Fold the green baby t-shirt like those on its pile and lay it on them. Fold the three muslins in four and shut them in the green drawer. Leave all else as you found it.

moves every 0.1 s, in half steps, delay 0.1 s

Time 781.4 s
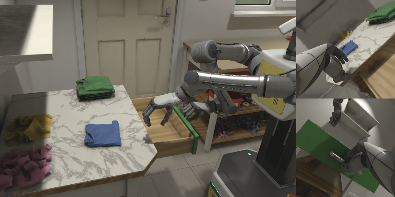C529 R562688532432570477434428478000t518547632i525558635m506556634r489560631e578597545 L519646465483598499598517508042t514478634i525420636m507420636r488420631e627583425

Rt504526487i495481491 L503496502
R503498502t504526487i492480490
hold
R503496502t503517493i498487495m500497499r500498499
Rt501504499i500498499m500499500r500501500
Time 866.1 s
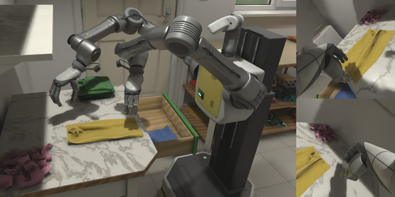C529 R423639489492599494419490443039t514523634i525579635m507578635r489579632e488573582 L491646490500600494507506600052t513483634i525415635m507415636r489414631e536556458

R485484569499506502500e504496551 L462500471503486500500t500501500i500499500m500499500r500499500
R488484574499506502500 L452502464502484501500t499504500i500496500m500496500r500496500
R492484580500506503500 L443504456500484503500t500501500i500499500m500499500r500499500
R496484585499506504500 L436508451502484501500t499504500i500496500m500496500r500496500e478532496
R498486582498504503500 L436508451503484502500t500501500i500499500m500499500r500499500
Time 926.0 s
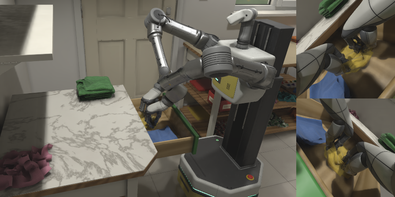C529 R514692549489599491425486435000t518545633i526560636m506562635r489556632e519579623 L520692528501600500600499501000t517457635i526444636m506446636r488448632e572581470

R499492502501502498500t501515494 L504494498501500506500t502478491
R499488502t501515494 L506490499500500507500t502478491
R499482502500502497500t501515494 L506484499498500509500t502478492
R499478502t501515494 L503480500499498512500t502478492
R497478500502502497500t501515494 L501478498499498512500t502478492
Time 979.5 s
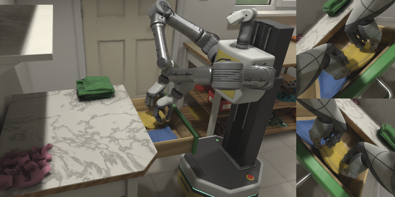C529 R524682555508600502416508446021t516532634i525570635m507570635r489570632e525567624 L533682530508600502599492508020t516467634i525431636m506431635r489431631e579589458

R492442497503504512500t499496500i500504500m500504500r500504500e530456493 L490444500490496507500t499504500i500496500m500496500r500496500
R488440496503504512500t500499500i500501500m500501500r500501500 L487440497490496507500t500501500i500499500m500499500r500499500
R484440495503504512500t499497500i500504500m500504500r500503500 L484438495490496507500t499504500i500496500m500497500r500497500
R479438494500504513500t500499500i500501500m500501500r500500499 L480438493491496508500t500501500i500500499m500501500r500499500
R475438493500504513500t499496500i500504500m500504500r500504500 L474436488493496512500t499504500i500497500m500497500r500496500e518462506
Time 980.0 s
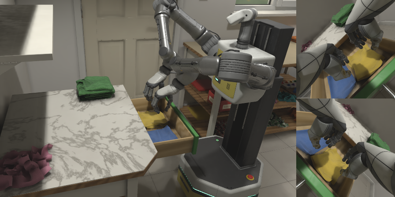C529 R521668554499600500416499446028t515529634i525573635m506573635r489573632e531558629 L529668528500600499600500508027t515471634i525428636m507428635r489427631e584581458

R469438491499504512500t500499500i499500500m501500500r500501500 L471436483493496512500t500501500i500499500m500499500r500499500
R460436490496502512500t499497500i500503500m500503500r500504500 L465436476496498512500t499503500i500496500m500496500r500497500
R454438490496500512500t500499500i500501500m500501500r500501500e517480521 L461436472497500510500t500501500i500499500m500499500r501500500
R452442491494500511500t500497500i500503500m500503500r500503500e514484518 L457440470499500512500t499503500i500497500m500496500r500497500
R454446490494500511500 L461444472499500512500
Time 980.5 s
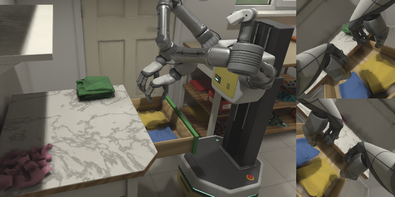C529 R509650551488599496416488447035t514525634i525576635m507576635r489577631e537550635 L519650522489599496599511509033t515474634i525425635m507425635r489424631e592572456

R465458493m500501500r500501500 L470458477498500509500i500498500m500498500
R475472496496500505500 L478472486498500506500
R487486497 L489486494
hold
R502498501
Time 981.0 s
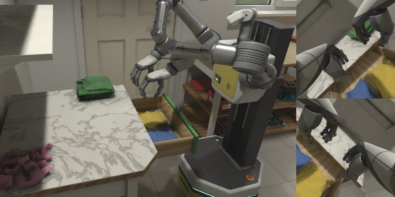C529 R503644549485599493416484448037t514524634i525578635m507577635r489578631e538549638 L513644518485599495598516509037t514476634i525423635m507422635r489422631e594571455

L503498500
hold
R502498501 B502503500
B505510500
B510519500
B515528500
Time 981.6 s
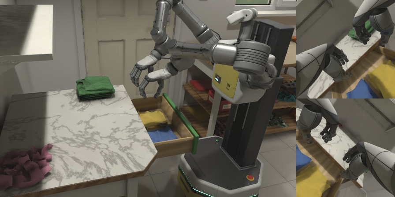C529 R503644548485599493416483448037t514524634i525578635m507577635r489578631e538549636 L513644517485599494598516509037t514476634i525423635m507422635r489422631e594571453

B520537501
B524544501
B527551501
B529556501
B532560501
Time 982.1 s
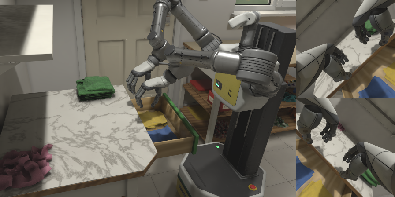C529 R499644526485599493416484448037t514524634i525578635m507577635r489578631e534549614 L509644494485599494598516510037t514476634i525423635m507422635r489422631e590571431

B533562501
B534563501
B534563501
B533561501
B531558501
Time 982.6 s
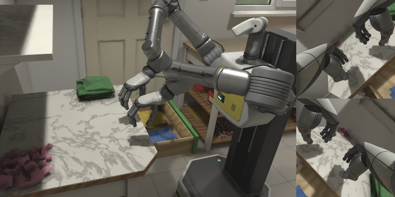C529 R493644489485599493417484447037t514524634i525578635m507577635r489578631e527549578 L504644458485599495598516510037t514476634i525423635m507422635r489422631e585571395

B528554501
B525548501
B521540501
B518533501
B513524500
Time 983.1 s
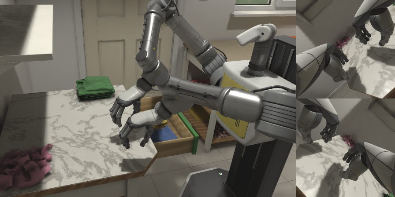C529 R488644459485599494417484447037t514524634i525578635m507577635r489578631e523549548 L499644427485599495598516510037t514476634i525423635m507422635r489422631e581571365

B508515500
hold
hold
hold
hold
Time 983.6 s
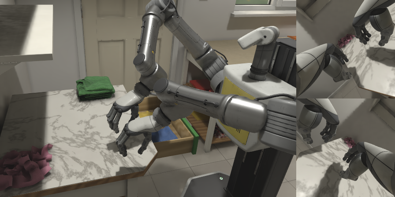C529 R487644451485599493417483447037t514524634i525578635m507577635r489578631e521549540 L498644420485599494598516510037t514476634i525423635m507422635r489422631e579571358

hold
hold
hold
R500498503 L500498503
R492498504 L491498498499500502500
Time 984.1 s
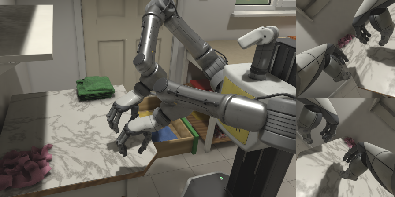C529 R487644451485599493417484447037t514524634i525578635m507577635r489578631e521549540 L498644420485599495598516510037t514476634i525423635m507422635r489422631e579571357

R481498505500502500500 L479498494499500504500t500499500r500501500
R463498509500504500500 L457500490501498508500i500501500m500501500
R446498511498506499500 L440502487501498511500t500498500m500502500r500502500
R429498514498508499500 L424504484499498514500t500496500i500502500m500501500
R421498515498508499500t500501500i500499500 L415504483499498517500t501492498i500504499m500502499r500502500
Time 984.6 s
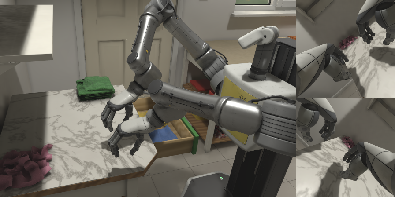C529 R480644453485599494416484449037t514524634i525578635m507577635r489578631e519551542 L489644418480598495597520511035t514475634i525423635m507423635r489423631e576574358

R420498512498510499500e479524501 L417504484501498518500t500499500i500502500m500502500
R424496510497510500500e481524495 L420506486500498520500t500498500i500501500m500502500r500502500
R428496505497508500500e479528491 L424506487500498520500t499503501i500499501m500500501
R429498504499508502500r500499500 L427508490500498520500r500502500
R432500501500510500500m500499500 L430510492498498519500t500496499i500503499m500502499
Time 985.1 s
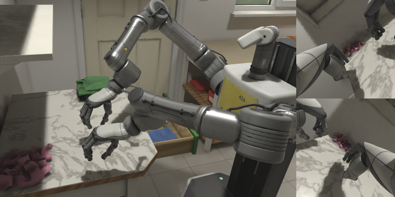C529 R457644455486599493411485457036t514525634i524577635m507577635r489578631e513559542 L465646413465593494593536513030t515471634i525425636m507425636r489426631e566582362

R434500497500510500500t500501500i500499500r500499500 L434512497498496519500t500499500i500502500m500502500e460530522
R435502496500510500500 L438514498498496519500t500499500m500501500r500502500
R441504495500510500500m500499500r500499500 L443516502497496518500t500495499i500503500m500502500r500502500
R448504493500510500500 L452518504498498516500t500499500i500502500m500503500
R458504493500508500500 L460514507499498514500t500498500i500502500m500502500
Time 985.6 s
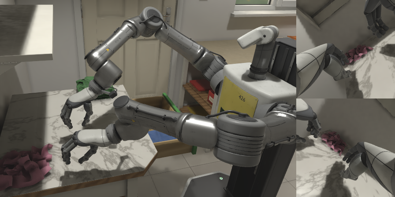C529 R442645454487599495408486464034t514525634i524576635m507576635r489577631e509565538 L450650412453588492587548515026t515469634i525428635m507427635r489429631e559588366

R471502495499506502500 L474510505499498512500t500494499i499505499m500503499
R482500497 L485506503t500501500i500501500m500501500
R494500498499502502500 L496502502t500502501
R500498500
hold
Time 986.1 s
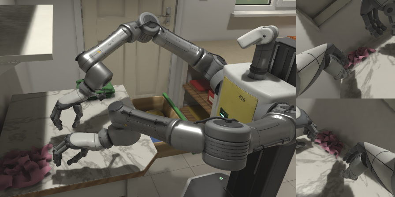C529 R434646453487599496406486468034t514525634i524576635m507576635r489576631e506569535 L442653413447584490583554515020t516467634i525431635m507430635r489429631e554593369

hold
L497500500499498502500
L493504500
L487508497500500503500
L481512495499500504500
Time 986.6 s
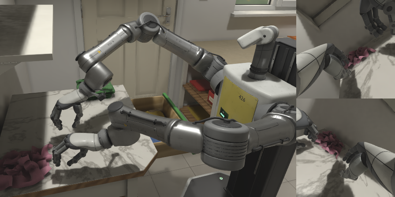C529 R434646453487599495406486469034t514525634i524576635m507576635r489576631e506569535 L441653413446584490582555515022t515468635i525431635m507430635r489429631e553595370

L476514495499500504500
L472514497499500504500
L474512495
L476508495
L480504497500500503500
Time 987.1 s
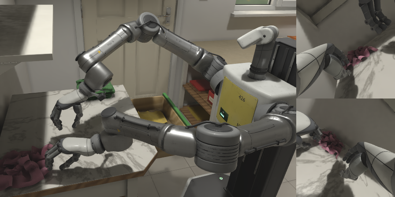C529 R434646453487599495406486469034t514525634i524576635m507576635r489576631e506569535 L434657412444582489581557515022t515468635i525431635m507430635r489429631e550599373

L484502498
L491502498
L496500499
hold
hold
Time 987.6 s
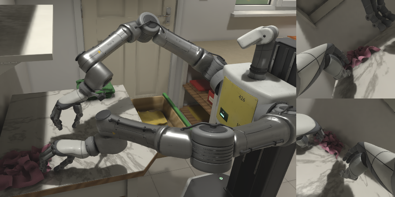C529 R434646453487599495406486469034t514525634i524576635m507576635r489576631e506569535 L431658411443582489580558515022t515468635i525431635m507430635r489429631e549600374

hold
hold
hold
L503498500
L504498498
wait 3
L497498500t500497500i500501500m500501500r500502500
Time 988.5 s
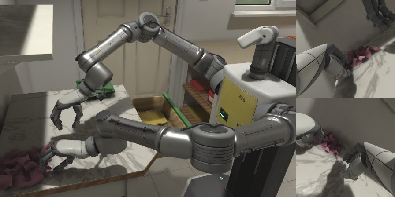C529 R434646453487599495406486469034t514525634i524576635m507576635r489576631e506569535 L431658411443582490580558515022t515468635i525431635m507430635r489429631e549600374

L493500500498500499500t501493498i500503499m500502499r500504500
L493502500t501497500i500503500m500503500r500502500
L494502501t500496499i500502500m500501500r500505500
L496502499t500492498i499504499m500502499
Lt500500501i500501500m500502500r500502500
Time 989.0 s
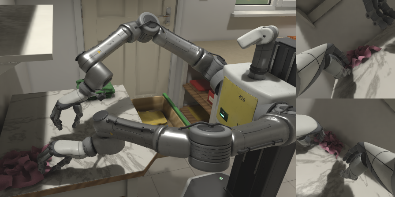C529 R434646453487599495406486469034t514525634i524576635m507576635r489576631e506569535 L429659411444582489581557515014t516463634i525433635m506433635r489434631e548601375

L498500499t500499501i500503500m500504500r500503500
Lr500503500
L500500500t501496500i500504500m500504500r500505500
L500498500t501496500i500504500m500504500r500505500
Lt501496500i500504500m500504500r500505500
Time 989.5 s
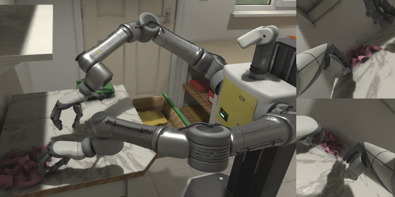C529 R434646453487599495406486469034t514525634i524576635m507576635r489576631e506569535 L428659410444582489581557515006t517459634i525438635m506438635r489439631e547602376

Lt501496500i500504500m500505500r500505500
Lt501496500i500504500m500505500r500505500
Lt501496500i500504500m500505500r500505500
Lt501495500i500505500m500505500r500504500
Lt501493499i500506499m500506499
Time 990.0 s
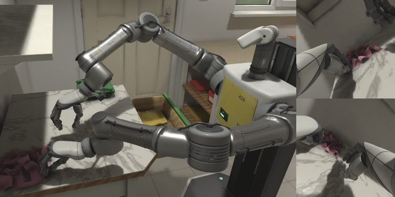C529 R434646453487599495406486469034t514525634i524576635m507576635r489576631e506569535 L428659410444582489581557515000t517457635i525442636m507443636r489447632e547602376

Lt501496499m500504499
Lt502487495i498507497m499505497
Lt503479492i497511496m499508496
Lt503474490i496513495m499509495
Lt503475491
Lt503476491
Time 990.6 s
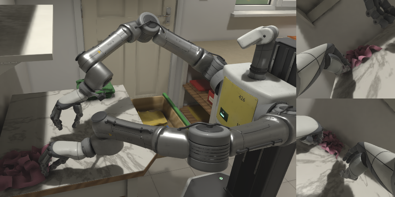C529 R434646453487599495406486469034t514525634i524576635m507576635r489576631e506569535 L428659410444582489580557515000t518455635i525445636m506445636r489449631e547602376

Lt503476491
Lt503477490
Lt503477490
Lt503477490
Lt503477490
Lt503477490
Lt503477490
Lt503477490
Lt503476491
Lt503476491
L503496500t503476491
R503498500500504500500 L503492500t503477490
R503498500500506500500 L506486499501500498500t503477490
R503498500500508500500 L507482498t503477490
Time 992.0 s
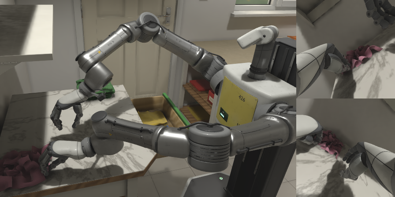C529 R434646453487599496405486471034t514525634i524576635m507576635r489576631e507569534 L428658410444582489581557515000t518454635i524444636m506445636r489449631e548601376

R502500501500508500500 L508480496501502498500t503477490
R500500500500512500500 L510480493500502497500t503477490
R497500498500520500500 L514478491501500496500t503477490
R495498494501524498500 L520478487502500494500t503477491
R492498494501526498500 L523480480502500494500t503477491
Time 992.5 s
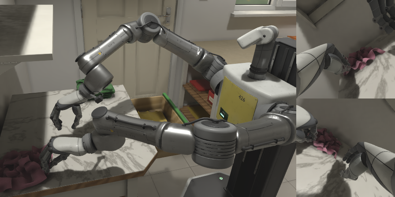C529 R433646453487599497402487484034t514525634i524576635m507576635r489576631e507568528 L431653409447584490583554515000t518455635i524444636m506445636r489449631e550596373

R489500491501526498500 L527482475502500494500t503477491
R487502490500526500500 L528482476500500493500t503477490
R486504492500528500500t500501500 L528482476500500493500t503477490
R486504492500532500500 L528484476500500493500t503477490
R486504489501534498500t500502500i500499500r500499500 L527486478502500494500t503477491
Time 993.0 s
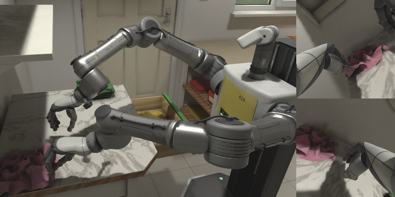C529 R430647451488599500401488506034t514526634i524576635m507576635r489576631e507571520 L437650403451587491585550516000t518455635i524444636m506445636r489449631e555592369

R486506489501536498500t500506499i500496500m500498500 L525486477502500494500t503477491
R487506487500534500500t500501500i500499500m499500500r500498500 L526488479500500493500t503477491
R487506487500532500500t500505499i500498499m500498499r500499500 L523490483500500493500t503477491
R490506490500526500500t500498500i500501500m500499500 L520494487t503477491
R494504495500516500500 L513496493501500496500t503477491
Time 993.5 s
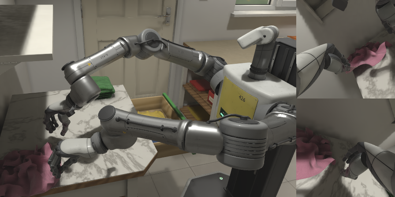C529 R425649447491599504408490538027t515530634i524573635m506574635r489575631e507581503 L444647397456589492588545516000t518454635i524444636m506445636r489449631e562587363

R498500499500508500500 L508498496t503477491
Lt503477491
Lt503477491
Lt503477491
Lt503477491
Lt503477491
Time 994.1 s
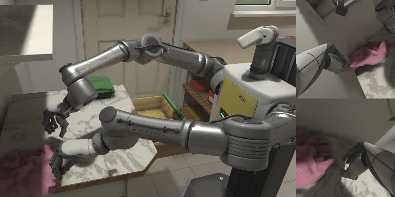C529 R425649447491599504409490541030t515528634i524574635m506574635r489575631e508582501 L445647396457590492588544516000t518454635i524444636m506445636r489449631e562587363

Lt503477490
L502496504t503477490
Lt503477491
Lt503477491
Lt503477491
Lt503477491
Lt503477491
R503500502500498503500 Lt503477491
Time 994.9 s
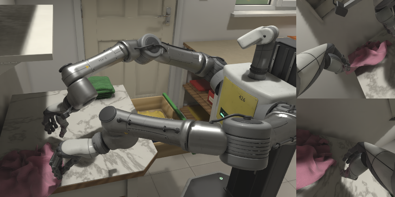C529 R425649447491599504409490541030t515528634i524574635m506574635r489575631e508582501 L445647396457590492588544516000t518454635i524444636m506445636r489449631e562587363

R503500502499492504500 Lt503477490
R503500502501486506500 Lt503477490
R503500502501478508500 Lt503477491
R502502501501472511500e502480517 Lt503477491
R502502501502470514500 Lt503477491
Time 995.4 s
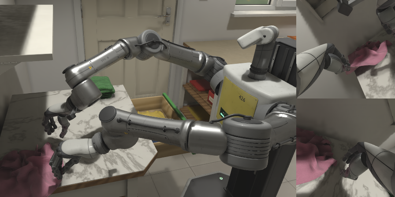C529 R425650447485599504406485529030t515528634i524574635m506574635r489575631e508579504 L445647396457590492588544516000t518454635i524444636m506445636r489449631e562587363

R502506501502468514500e497488528 Lt503477491
R502506501502468514500e489498534 Lt503477491
R502508501502468514500 Lt503477491
R501506498502468514500 Lt503477490
R500506500499468514500 L502498501t503477490
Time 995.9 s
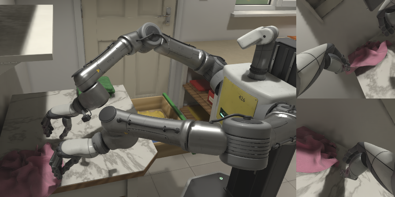C529 R424652446471596499404471498030t515528634i524574635m506574635r489575631e508573513 L445647396457590492588544516000t518454635i524444636m506445636r489449631e562587363

R501510498497468513500e488506531 Lt503477491
R500512500496468515500e482516537 Lt503477491
R500512497496468515500e483520532 Lt503477491
R498512496496470515500 Lt503477491e495498506
R496510495496470515500i500499500 Lt503477491
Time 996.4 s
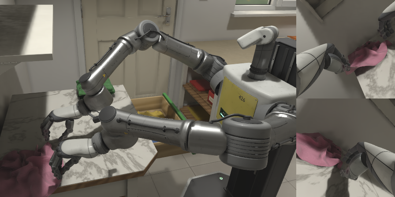C529 R423655445462592489412460475030t515528634i524574635m506574635r489575631e506574520 L444647396457590492588544516000t518454635i524444636m506445636r489449631e562587363

R495512496497476510500t500503500i500498500m500499500 Lt503477491
R494512495498484506500t500500501i500499500r500499500 Lt503477490
R489506494498490503500t500502500i500499500 Lt503477490
R491504496498494503500t500499500 Lt503477491
R494502498498496503500 Lt503477491
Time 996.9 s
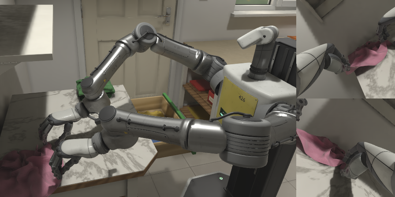C529 R420658443458588480420453462027t515529634i524573635m506573635r489574631e503578524 L444647396457590492588544516000t518454635i524444636m506445636r489449631e562586364

R497500498i500501500 Lt503477491
Lt503477491
R502500501 Lt503477491
Lt503477491
Lt503477490
R502500501501500498500 Lt503477490
R500500500504500491500 Lt503477491
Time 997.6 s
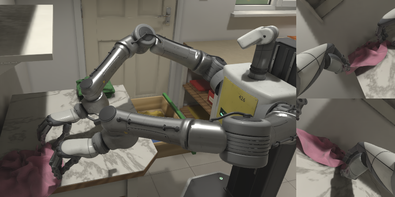C529 R420658442457588479421453461028t515528634i524573635m506573635r489574631e503579524 L445647396457590492588544516000t518454635i524444636m506445636r489449631e562586364

R498502499507498485500t500501500i500498500m500499500r500499500e506498472 Lt503477491
R495500496508498483500t500501500r500496500e497512480 Lt503477491
R494500498509500482500t500506499i500496499m500498499r500494500e487528500 Lt503477491
R494502498508500483500t501512497i500493498m500496499 Lt503477491
R497502500507498485500t501518495i499490497m500495498r500497500 Lt503477491
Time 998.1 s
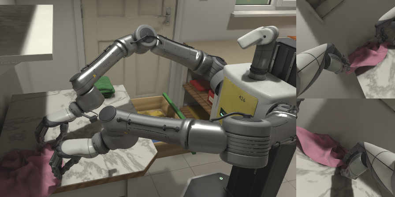C529 R419659442468594485416465458024t515531634i524571635m506572635r489570631e503579521 L444647396457590492588544516000t518454635i524444636m506445636r489449631e562586364

R502500501503498490500t501514496m500495499r500498500 Lt503477490
Rt500508498i499495499r500498500 Lt503477490
Rt499501500i500498500m500498500r500497500 Lt503477491
Rt499502500i500498500m500498500 Lt503477491
R503500500t499503499i500497500m500497500r500497500 Lt503477491
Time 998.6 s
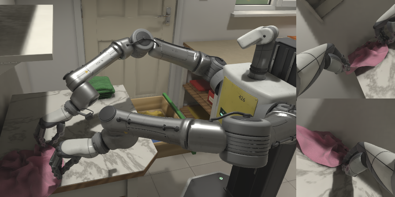C529 R418659442476596487414473457001t518546630i524562633m506566634r489566631e501584523 L444647396457590492588544516000t518454635i524444636m506445636r489449631e562586364

Rt499505499i500496500m500497500 Lt503477491
Rt499506498i500495499m500496500r500498500 Lt503477491
R504500501t500508497i500494498m500496499r500498500 Lt503477491
Rt500509497i499493498m500496499r500497500 Lt503477490
R504500501500500503500t500509497m500496499 Lt503477490
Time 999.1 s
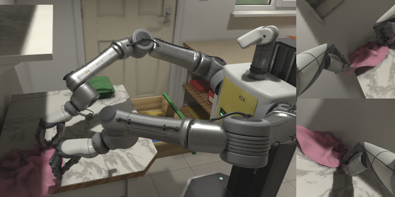C529 R418660441476596487414473457000t518546631i524561634m506563634r489562631e501584523 L444647396457590492588544516000t518454635i524444636m506445636r489449631e562586364

Rt500509497 Lt503477491
R506498502499500502500t500510496i499493497m500495498r500499500 Lt503477491
Rt500510496i499492497r500499500 Lt503477491
Rt500510496 Lt503477491
Rt500510496 Lt503477491
